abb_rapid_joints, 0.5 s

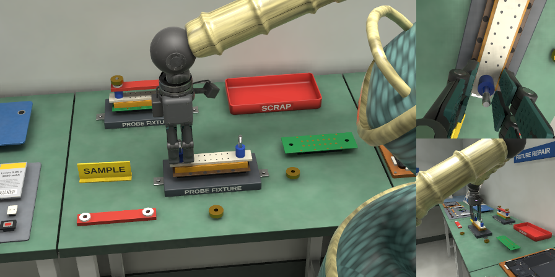R joints 124 28 56 105 -63 -69 3, 710 -46 84, 0 0 -100, -87 50 0, 30. Torso joints 479. Camera -243 524 963, 66 -44 -61, -57 -82 -3
MoveAbsJ [123.9,27.5,56.4,104.7,-63.4,-68.9,3.1], vmax, fine, tool0;
g_MoveTo 29.6;
Set_torso [478.7];

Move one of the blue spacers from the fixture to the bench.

MoveAbsJ [123.6,27.5,56.3,104.9,-63.8,-68.5,3.4], vmax, fine, tool0;
g_MoveTo 10.6;
